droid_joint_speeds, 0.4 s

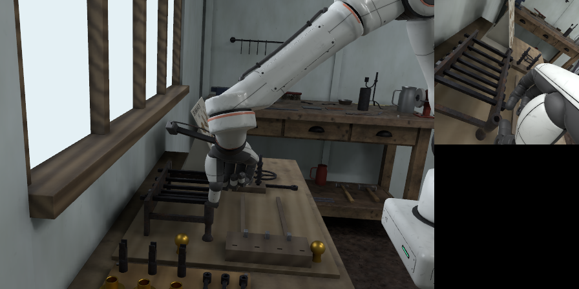R joints -21 28 103 -67 83 114, 602 34 113, 10 -9 -99, -4 -100 8, 9, tips 24 45 154, 25 89 157, 9 62 105, -14 57 94, -31 55 84. Torso joints 511. Base. Camera 476 891 481, 15 -96 -26, -98 -17 5

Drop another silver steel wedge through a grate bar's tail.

[-0.23, -0.15, 0.49, 0.08, -0.17, 0.46, 0.93, 0.000, 0.000, 0.000, 0.000, 0.000, 0.000, 0.000, 0.000, 0.000, 0.000, 0.000, 0.000, 0.000, 0.000, 0.000, 0.000, 0.000, 0.000, 0.000]
